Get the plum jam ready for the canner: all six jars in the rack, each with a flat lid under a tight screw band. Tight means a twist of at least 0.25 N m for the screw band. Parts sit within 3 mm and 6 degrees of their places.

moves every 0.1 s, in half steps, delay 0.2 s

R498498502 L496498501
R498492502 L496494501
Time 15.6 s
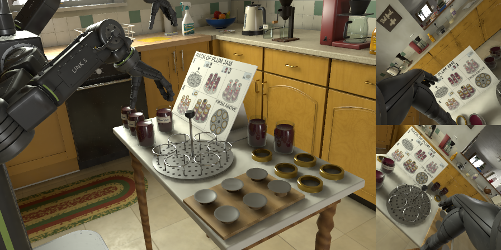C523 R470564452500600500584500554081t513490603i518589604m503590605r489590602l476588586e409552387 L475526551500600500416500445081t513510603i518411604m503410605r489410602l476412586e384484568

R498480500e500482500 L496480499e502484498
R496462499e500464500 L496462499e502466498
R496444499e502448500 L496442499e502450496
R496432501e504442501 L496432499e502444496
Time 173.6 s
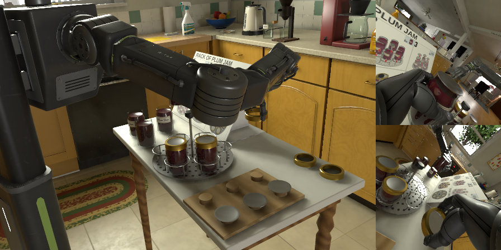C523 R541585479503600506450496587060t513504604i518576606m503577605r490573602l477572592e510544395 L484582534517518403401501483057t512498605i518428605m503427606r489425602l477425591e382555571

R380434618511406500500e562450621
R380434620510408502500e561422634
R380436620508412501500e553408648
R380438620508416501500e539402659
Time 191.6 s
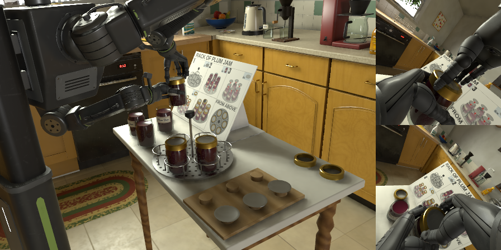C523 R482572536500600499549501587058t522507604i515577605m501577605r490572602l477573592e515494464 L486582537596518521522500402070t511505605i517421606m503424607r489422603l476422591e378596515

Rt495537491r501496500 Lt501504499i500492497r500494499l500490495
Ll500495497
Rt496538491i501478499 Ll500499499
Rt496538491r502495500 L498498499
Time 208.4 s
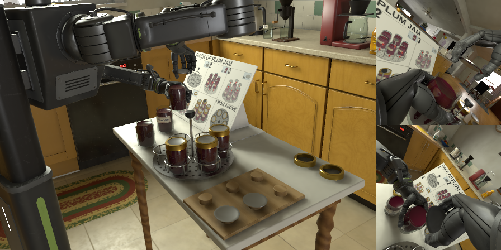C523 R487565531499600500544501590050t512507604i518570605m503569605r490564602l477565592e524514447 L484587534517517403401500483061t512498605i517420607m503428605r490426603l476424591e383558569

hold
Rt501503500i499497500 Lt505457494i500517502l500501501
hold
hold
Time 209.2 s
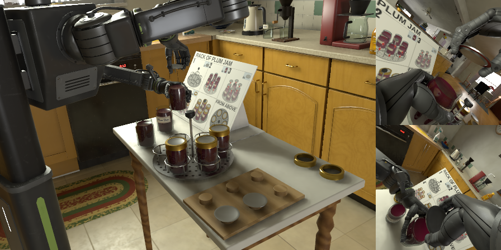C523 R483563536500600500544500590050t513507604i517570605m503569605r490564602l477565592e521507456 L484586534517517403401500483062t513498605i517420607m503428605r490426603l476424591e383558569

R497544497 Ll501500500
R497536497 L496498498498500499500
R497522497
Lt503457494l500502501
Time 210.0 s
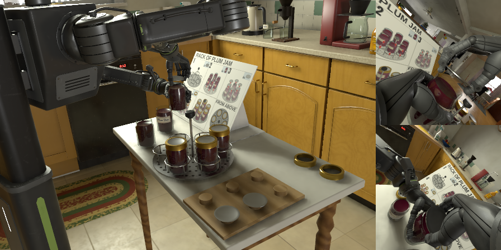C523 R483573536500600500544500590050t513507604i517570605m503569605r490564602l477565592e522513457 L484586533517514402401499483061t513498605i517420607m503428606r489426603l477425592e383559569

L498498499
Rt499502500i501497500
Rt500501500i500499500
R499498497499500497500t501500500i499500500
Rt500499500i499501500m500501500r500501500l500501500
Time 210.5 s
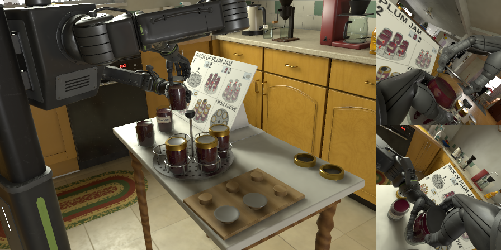C523 R483573536500600500544500590050t513507604i518570605m503569605r490564602l477565592e522513457 L484586533517514402401499483061t513498605i517420607m503428606r489426603l477424591e383559569

Rt500498500i500502500m500502500r500502500l500502500
R498500499t500498500i500502500m500503500r500503500l500503500
R498502499t500497500i500503500m500504500r500504500l500504500
R498506499t500493500i500508500m500509500r500513500l500512498
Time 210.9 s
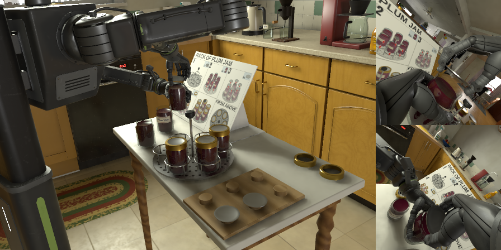C523 R483573536501600500544500590054t513505604i517572605m503570605r490565602l477567592e521513458 L484586533517514402401499483061t513498605i517420607m503428606r489426603l477424591e383559569

R498508499t500493500i501508500m500509500r500515500l500513497e498498505
R498510499
hold
R497506497
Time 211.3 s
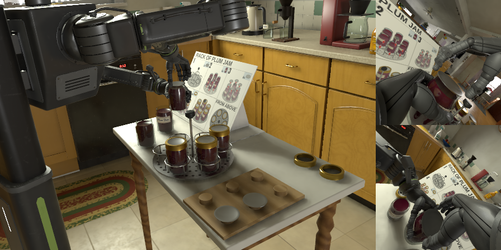C523 R483574536501600500543500590069t513498604i517580605m503580605r490579602l477579590e521514458 L484586533517514402401499483061t512498605i517420607m503428606r489426603l477424591e383559569

R497502497l500501500 Lt502457494i500516502m501513498l499501501
Rt500501500
hold
hold
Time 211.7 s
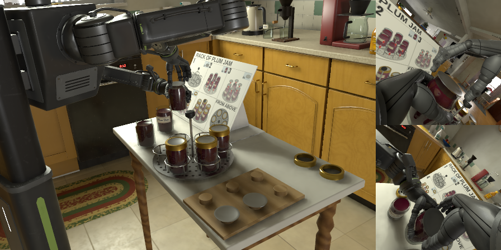C523 R483575536501600500544500590071t513497604i518581605m503581605r490582602l477582589e521513458 L484586533517514402401499483061t512498605i517420607m503428606r489426603l476423591e383559569

Lr500506500l500505501
hold
R499498497 Ll500502501
hold
hold
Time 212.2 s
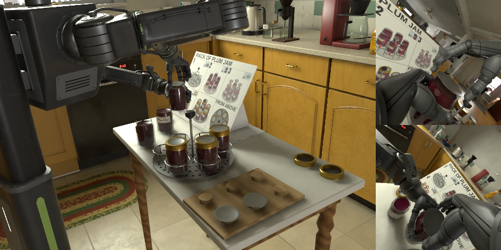C523 R483575536501600500544500590070t513498604i518581605m503581605r490582602l477582589e521513458 L484586533517514402401499483061t512498605i517420607m503428606r489426603l476425591e383559569

R499480497t500495500i500505500m500505500r500505500l500503498
R500464496
R514462489 Ll500504501
R535474476
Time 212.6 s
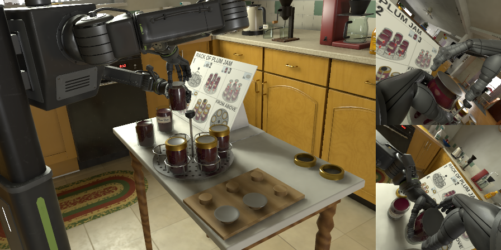C523 R483574535501600500544500590077t513495605i518584605m503584605r490584602l477583589e521513458 L484586533517514402401499483061t512498605i517420607m503428606r489426603l476423591e383559569

R570496454500502500500 Ll500502501
R605514435e520514384
R632530418500504500500e515522362
R647538410500506500500e506524352
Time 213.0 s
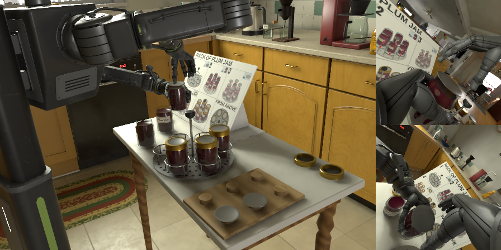C523 R490571532501600500544500590080t513493604i518586605m503586605r490586602l477582589e523512452 L484586534517514402401499483061t512498605i517420607m503428606r489426603l476424591e383559569

R650544407e496528361
R650546407500506500500e487528370
R651548405501508498500e482528383
R651550405501508498500e477524403
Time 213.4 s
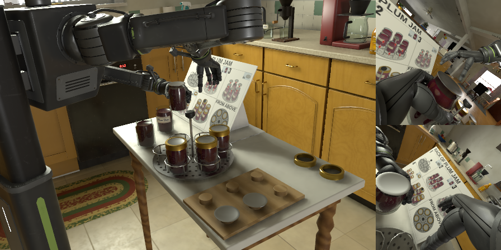C523 R512577519500600500546500589080t513493604i518586605m503586605r490586602l477582589e525515430 L484586533517514402401499483061t512498605i517420607m503428606r489426603l476423591e383559569

R651552405501508498500e477518418
R649554404501508498500
R649556404501508498500
R647560405501508498500
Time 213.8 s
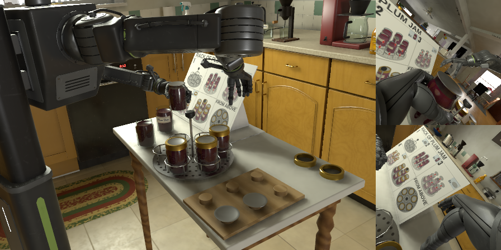C523 R536585505500600500549500587080t513493604i518586605m503586605r490586602l477582589e522519413 L484586533517514402401499483061t512498605i517420607m503428606r489426603l476423591e383559569

R647564405501508498500
R645570409501508498500
R640580411499508497500
R632588418499508497500
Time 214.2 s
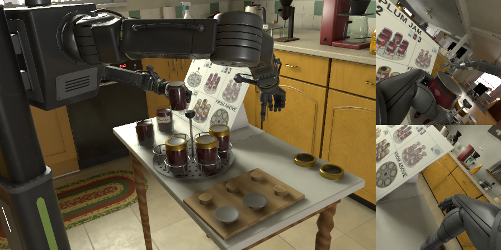C523 R559595491499600500552500585080t513493604i518586605m503586605r490586602l477582589e520522407 L484586533517514402401499483061t512498605i517420607m503428606r489426603l476423591e383559569

R603594434 Li500515502l501503501
R570590454
R537568475
hold
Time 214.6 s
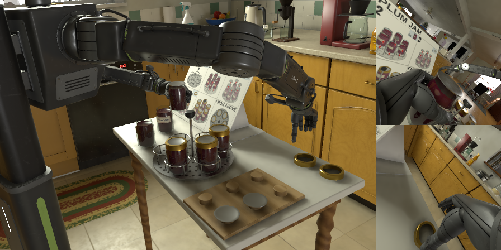C523 R579608479499600500555501584080t513493604i518586605m503586605r490586602l477582589e521527412 L484586533517514402401499483062t512498605i517420607m503428606r489426603l476423591e383559569

R501516498501502498500
hold
hold
hold
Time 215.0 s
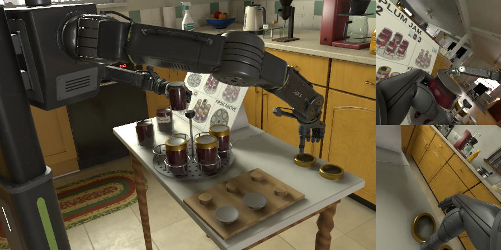C523 R582615477500600500556500583080t513493604i518586605m503586605r490586602l477582589e522533416 L484586533517514402401499483062t512498605i517419607m503428606r489426603l476424591e383559569

hold
hold
hold
R497494503
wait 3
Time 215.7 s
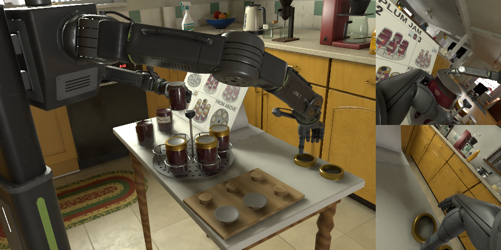C523 R582615477500600500556500583080t513493604i518586605m503586605r490586602l477582589e522533416 L484586533517514402401499483062t512498605i517419607m503428606r489426603l476424591e383559569

hold
R493518501
R492538503500498500500
R492554503498498499500
R496556500
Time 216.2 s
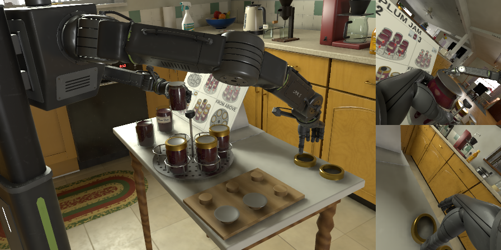C523 R582615477500600500556500583080t513493604i518586605m503586605r490586602l477582589e522533416 L484586533517514402401499483062t512498605i517419607m503428606r489426603l476424591e383559569

R496548500
R495538498e497526521
R496522500e499516517
R496510498e500508511
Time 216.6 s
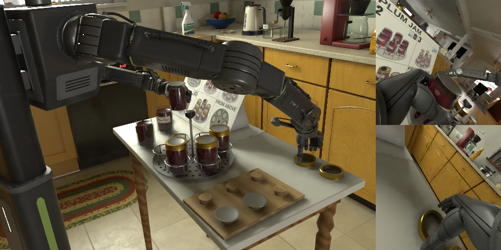C523 R582624478500600500555500583080t513493604i518586605m503586605r490586602l477582589e521538419 L484586533517514402401499483062t512498605i517419607m503428606r489426603l476424591e383559569

Re502504510
hold
hold
hold
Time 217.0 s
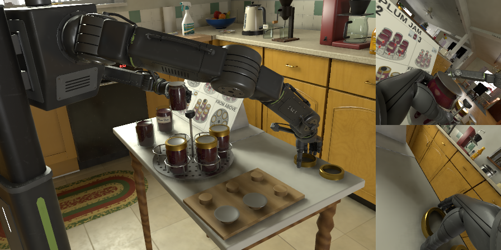C523 R582627477500600500555500583080t513493604i518586605m503586605r490586602l477582589e521540421 L484586533517514402401499483062t512498605i517419607m503428606r489426603l476424591e383559569

hold
Rt500503500i500496500m500497500r500497500l499497502
Rt500505500i500494500m500495500r500495500l499495502
Rt500505500i500495500m500495500r500495500
Rt500505500i500495500m500495500r500495500l500497501
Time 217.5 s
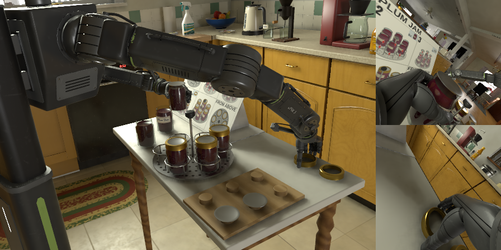C523 R582627478500600500555500583076t513495605i518583605m503584605r490585602l477581590e521540421 L484586533517514402401499483062t512498605i517419607m503428606r489426603l476424591e383559569

Rt500505500i500495500m500495500r500495500l500494501
Rt500505500i500495500m500495500r500495500l500492501
Rt500505500i500495500m500495500r500495500l500493501
Rt500503500i500498500m500499500r500494500l500501500
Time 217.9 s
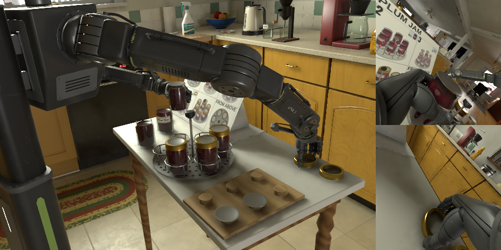C523 R582627478500600500555500583064t513501605i518576605m503578605r490578602l477574591e521540421 L484586533517514402401499483062t512498605i517419607m503428606r489426603l476424591e383559569

Rt500511500i500495500m500498500
Rt500518500i500492500m500497500
Rt500520500i499490501m500495500r500497500
Rt500521499i499489500m500493500l500499500
Rt500520499i499488500
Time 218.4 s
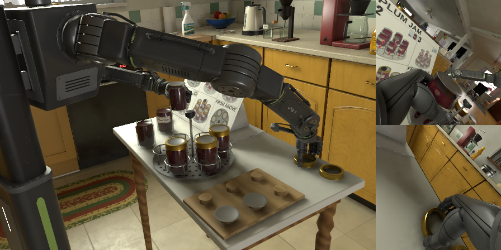C523 R582627478500600500555500583061t513502604i518575605m503577605r490573602l477573592e521540421 L484586533517514402401499483062t512498605i517419607m503428606r489426603l476424591e383559569

hold
Rl500499500
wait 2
R496480500
R496460500
R489440504501496498500
